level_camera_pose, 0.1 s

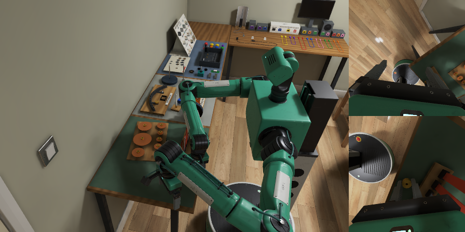R 113 1077 899, -6 100 -1, -94 -6 -34, 24. L -14 832 593, 0 100 0, -46 0 89, 110. Base. Camera 1116, 0 62 78, 100 -1 0
R528769475494600499406494466024 L496708398500600500454500589110 B500500500

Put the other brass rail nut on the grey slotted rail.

R528755475494600499406494466000 L497708398
